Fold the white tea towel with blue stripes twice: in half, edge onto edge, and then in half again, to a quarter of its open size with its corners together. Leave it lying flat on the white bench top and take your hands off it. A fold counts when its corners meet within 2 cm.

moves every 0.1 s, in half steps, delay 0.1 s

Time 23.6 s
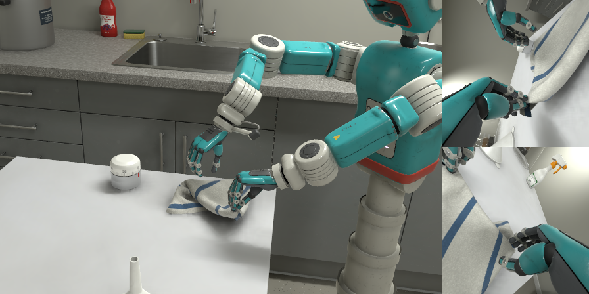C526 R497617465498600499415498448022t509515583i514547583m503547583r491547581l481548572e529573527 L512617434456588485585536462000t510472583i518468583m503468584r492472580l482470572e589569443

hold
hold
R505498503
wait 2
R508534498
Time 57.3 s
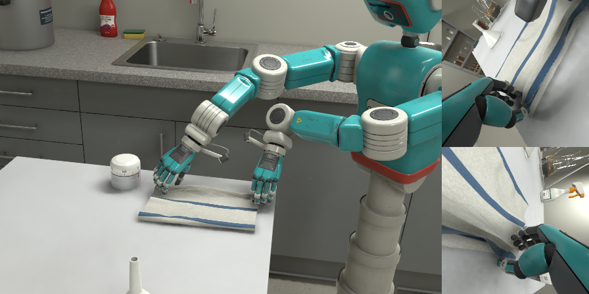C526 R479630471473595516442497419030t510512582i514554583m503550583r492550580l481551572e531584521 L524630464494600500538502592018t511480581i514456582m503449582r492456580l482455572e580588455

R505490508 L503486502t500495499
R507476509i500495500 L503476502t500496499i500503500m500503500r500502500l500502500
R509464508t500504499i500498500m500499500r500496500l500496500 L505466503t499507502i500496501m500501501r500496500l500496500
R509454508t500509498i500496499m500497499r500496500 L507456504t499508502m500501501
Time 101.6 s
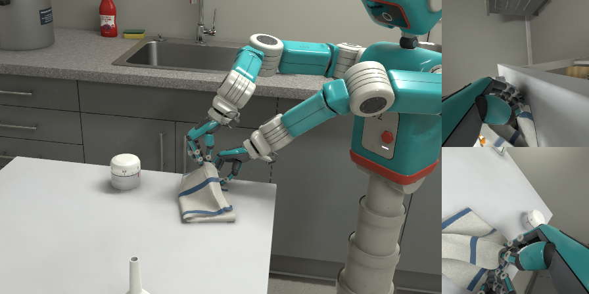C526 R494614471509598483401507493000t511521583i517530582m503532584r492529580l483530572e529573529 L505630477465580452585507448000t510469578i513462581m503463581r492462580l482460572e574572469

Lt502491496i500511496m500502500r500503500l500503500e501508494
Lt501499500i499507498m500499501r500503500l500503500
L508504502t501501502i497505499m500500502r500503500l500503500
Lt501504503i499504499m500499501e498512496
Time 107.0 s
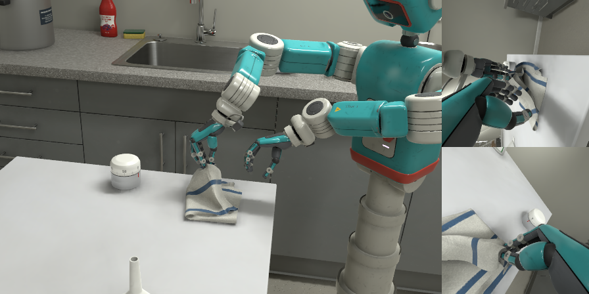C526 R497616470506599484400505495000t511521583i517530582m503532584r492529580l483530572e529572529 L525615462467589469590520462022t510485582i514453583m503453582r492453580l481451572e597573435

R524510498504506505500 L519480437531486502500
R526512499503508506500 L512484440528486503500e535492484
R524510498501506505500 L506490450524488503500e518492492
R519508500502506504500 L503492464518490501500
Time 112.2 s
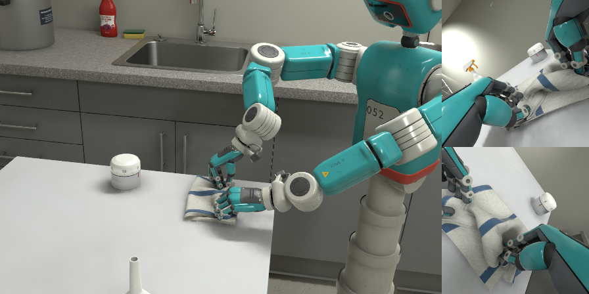C526 R505629471502599487400502502000t511521583i517530582m503532583r492529580l483530572e529578526 L507629447452581534588547512011t512480582i514459583m503458582r491459581l481458572e586586445

L508502486t501481492i499511496m500505498
L507500492l501502500
L505498496t501494498i500504499m500503500r500502500l501502500
L505498499t500501501i500503500m500500501
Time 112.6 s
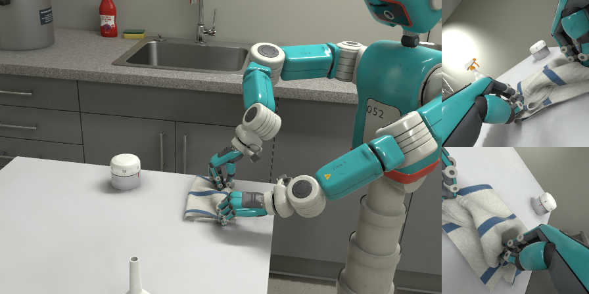C526 R505629470502599487400502502000t511521583i517530582m503532583r492529580l483530572e529578526 L508629444452581533588547512000t511468578i513464582m503463581r492464580l482463572e586587445

Lt500503502i500502500r500502500l500502500
Lt500503502r500502500l500502500
Lt500503502m500500501r500502500l500502500
Lt500503501i500501500
Lr500501500l500502500
L504498505r500501500
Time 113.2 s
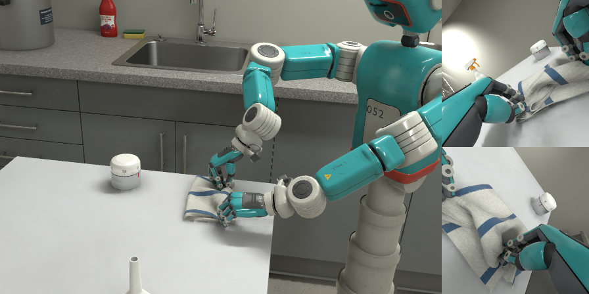C526 R505629470501599487400502502000t511521583i517530582m503532583r492529580l483530572e529578526 L508629444452581533588547512000t510473581i513464582m503463582r492467581l482466572e586587445

L506498506t500502501
hold
L505498503t500502501i500499500
hold
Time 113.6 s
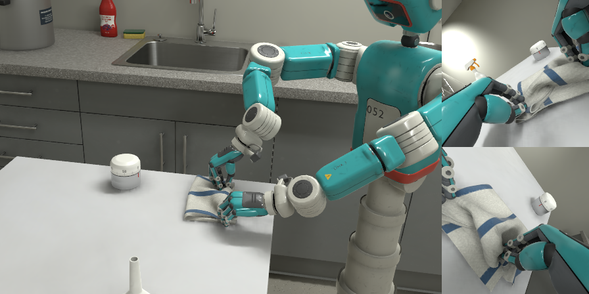C526 R505629470501599487400502502000t511521583i517530582m503532583r492529580l483530572e529578526 L508629444452581533588547512001t510475581i513464582m503463582r491468581l482467572e586586445

Lr500501500
Lt500496499i500503500m500501500
R502502504 Lt501491496i500506498m500502499
R502500504 Lt501488495i500507497m500503498
R503498502 Lm500503499l500501500
R502498504 L505496503
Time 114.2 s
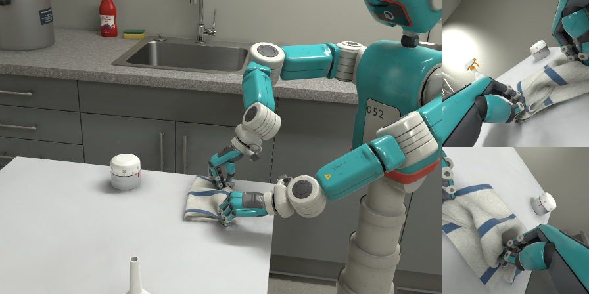C526 R505629471502599488400502502000t511521583i517530582m503532583r492529580l483530572e529578526 L508629444452581533588547512000t510470580i514466582m503465581r491469581l482467572e586586445

R503498506 L504496500e501508503
R505498508 L506496497e501510503
R505498508 L508496495e498510503
R503500506 L508496495
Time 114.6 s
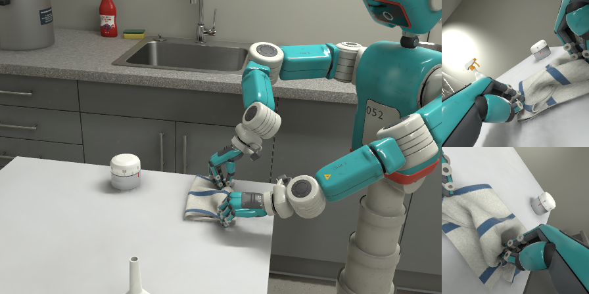C526 R505629471502599488400502502000t511521583i517530582m503532584r492529580l483530572e529578527 L507629444452581533588547512000t509469580i514466582m502466582r491469581l482468572e587587445

R502500508 L508500495i499506498
R503502506 L505500499t500503503i500501501m500503501r500503500l501502500
Lt500502503i500503500
Lt501500502i500503500m500501501r500499500l500499500
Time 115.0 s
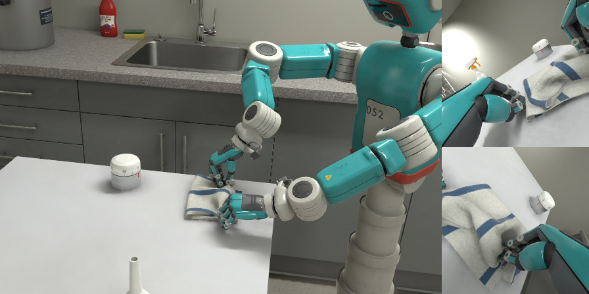C526 R505629472501599488400502502000t511521583i517530582m503532584r492529580l483530572e529578528 L507629442452581533588547512000t509470581i514465583m502466582r491470581l482468572e586588445

R503498502 Lt501494498i500505499m500502499r500500499l500499500
Lt502488495i499508497m501504498r500501500l500501500
Lt502483493i499512495m501507497
L507496504
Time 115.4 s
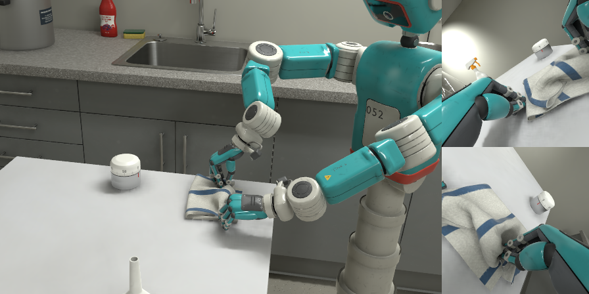C526 R505629472502599488400502502000t511521583i517530582m503532584r492529580l483530572e529577528 L507629442452581533588547512000t509469582i513466583m503468583r491471581l482470572e586588445

hold
Lt502491497i502506498m500501499r500498500l500499500
Lt501497498i503503499m500499499r500496500l499496500
L507498504t501501499i502501500m499498500
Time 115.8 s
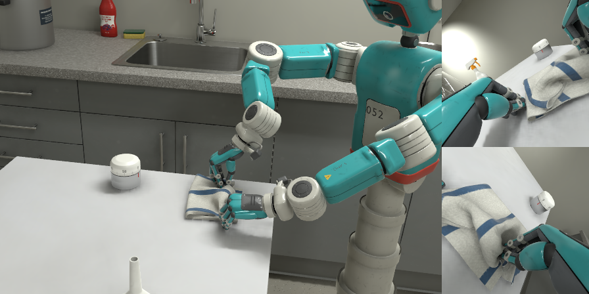C526 R505629472502599488400502502000t511521583i517530582m503532584r492529580l483530572e529577528 L507629442452581533588547512000t509470582i514467583m503468583r491470580l482469572e586588445

Lt501497498i500502499m500501499
Ll500499500
Lt501494498i499504498
R502502501 Li499504499
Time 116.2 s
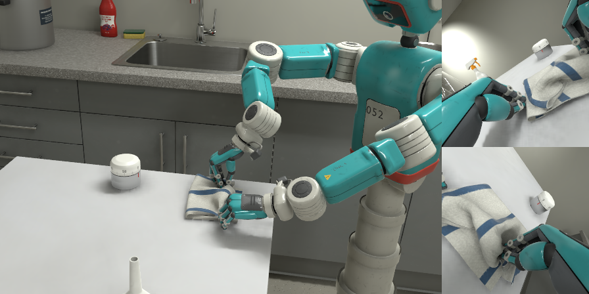C526 R505629472502599488400502502000t511521583i517530582m503532584r492529580l483530572e529577528 L507629442452581533588547512000t509471581i515466583m502468583r491468581l482466572e586588445

hold
R503502502
Lm500502499
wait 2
R505502503t501519493i496495497m500495497r500501500l499501500
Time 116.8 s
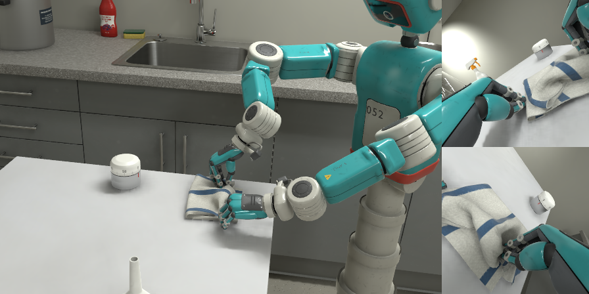C526 R505629472502599488400502502000t511521583i517530582m503532583r492529580l483530572e529578528 L507629442452581533588547512000t509470581i514466583m502468582r491468581l482466572e586588445

R508502502499500502500t500511497i497500500m500501499r499507501l498506501 Li500503499
R508500502t499499499i499509501m500510500r499514501l498514501
R511500502501500503500t499492499i500514500m500513499r499516501l499515500
R512500503t499490500i499514499m500513500r501511500l501513499 Lt500496499
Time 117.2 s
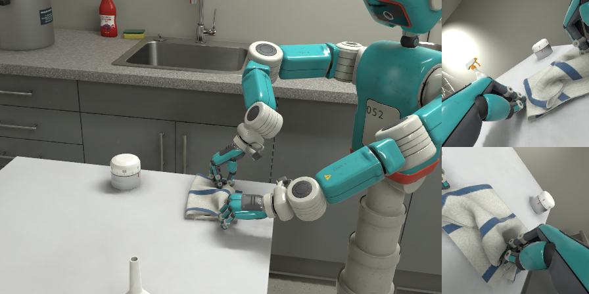C526 R506629472500599487400501502008t510522582i515539584m503540583r491541581l480542573e529578528 L507629442452581533588547512000t509470581i515467583m502468582r491468581l482466572e586588445

R512498503501500503500t499491500m500510500r501506499l501506499 Lt500497499i499502499
R511498502i500504499m500507500l501503499
R511498502499502502500t500499500
R511498502t500501500i500499500
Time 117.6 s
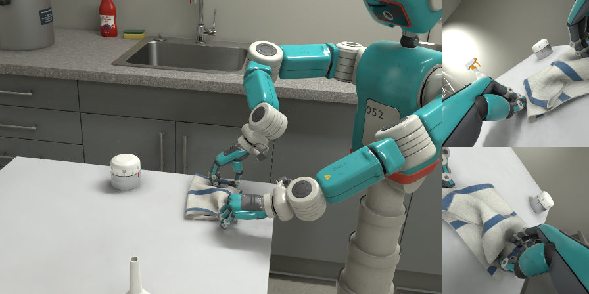C526 R508629472499599488400499503026t510513582i514548582m503550582r492547580l482548572e529577528 L507629442452581533588547512000t509471582i514468583m502468582r491468581l482466572e586588445

R511498502501500503500t501506499m501500500r500497500l500497500
Rt501511498i500496500m500497500
Rt501515496i500494499m500495500
Ri500494499
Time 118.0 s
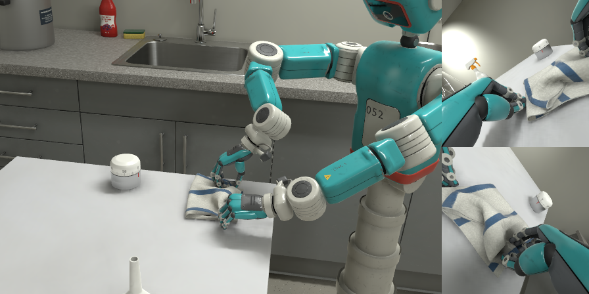C526 R509629472498599488400498503013t511524580i514544582m503548582r492544580l482545572e529577527 L507629442452581533588547512000t509471582i514468583m502468582r491468581l482466572e586588445

Rt500505499m500497500r500498500l500498500
Rt500499501i500499500r500497500l500497500 Li500501500
Rt500496502r500497500
Ri500501500m500499500r500497500l500497500
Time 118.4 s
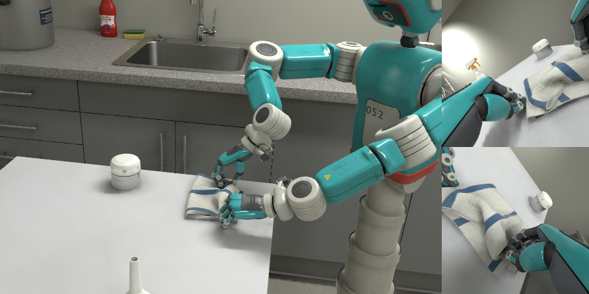C526 R509629472498599488400498503006t511527579i514542582m503545582r492542580l482543572e529577527 L507629442452581533588547512000t509471582i514467583m502468582r491468581l482466572e586588445

Rt499497501 Li500502499
Rt499497501
Ri500501501 Lt500496498i500503499
Rt500498501
Li499503499
Rr500499500 Lt500497499
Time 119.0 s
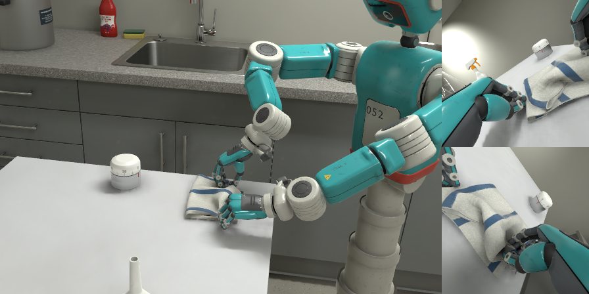C526 R509629472498599488400498503012t510522582i514543583m503544582r491539580l481540572e529577527 L507629442452581533588547512000t509470581i515467583m502468582r491468581l482466572e586588445

Rl500499500 Lt500496499
hold
R503502502
R503504502
hold
R503502502
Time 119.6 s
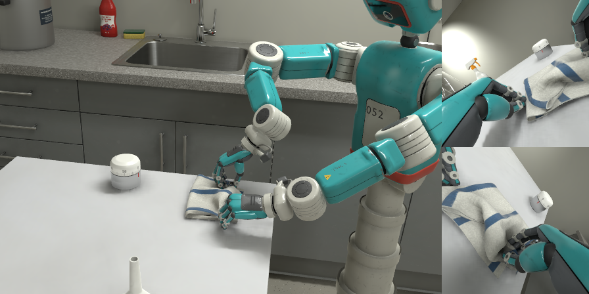C526 R509629472498599488400498502012t510522582i514543583m503544582r491539580l481540572e529578527 L507629442452581533588547512000t509470581i515466583m502468582r491468581l482466572e586588445

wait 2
R506502501t500499500l500501500
R509502501t500495501i500503500m500503501r500505501l500505501
R509502501t500489501i500507500m500507501r500510500l500511501
R508502502t500487500i500509500m500508501r500513500l500512500
R508502502t500489500m500508501r500511499l500509499
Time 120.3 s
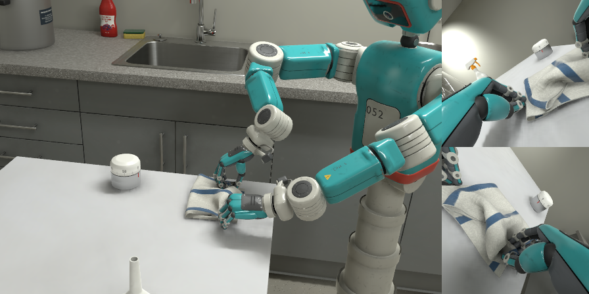C526 R510629472498599488400498502018t510519582i514546583m503546582r492543581l481545573e529578527 L507629442452581533588547512000t509470581i515466583m502468582r491468581l482466572e586588445

Rt500491500m500507501r500509499
Rt500497500m500506501
Rt499500500m500506501r500500501
Rt500502500r500498501
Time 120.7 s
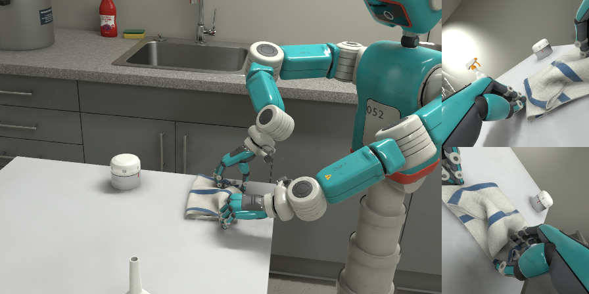C526 R511629472498599488400498502035t510507582i514553583m503551582r491556580l481554572e529578527 L507629442452581533588547512000t509470581i515466583m502468582r491468581l482466572e586588445

Rm499505501
Rl501500500
Rr500499500
Rm499504502
Rr500498500
R503500502t500503500i500497500m500499501r500496500l500497500
R503496502t500506499r500494500l500495500 Lt501496499
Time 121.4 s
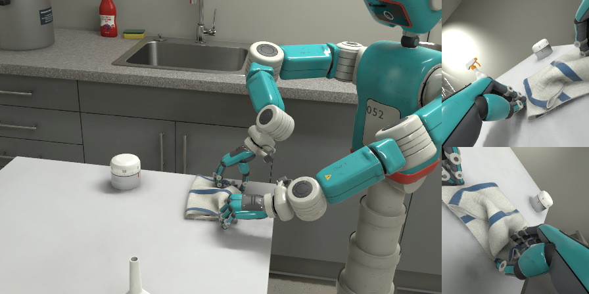C526 R511629472498599488400498502034t510509582i514553583m502553583r491553580l482554572e529578527 L507629442452581533588547512000t509470581i515466583m502468582r491468581l482466572e586588445

R501492503t500502500m500497500r500498500l500498500
R498486503t500505500i500497500r500496500l500496500
R494484506501500503500t500499500i500499500r500501500l500501500
R489488507
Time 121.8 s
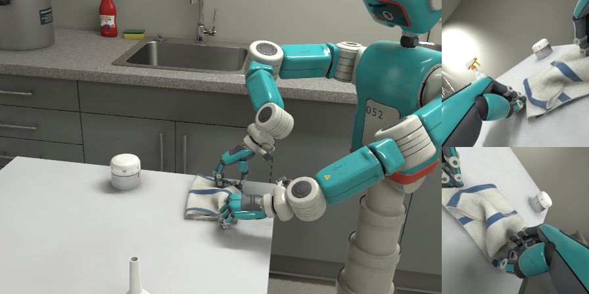C526 R510628472498599488400498502027t510513582i514550583m502551583r491549581l482550572e529577527 L507629442452581533588547512000t509470582i515466583m502468582r491468581l482466572e586588445

R485496505502500504500
R488504505
R494510503
R498512503
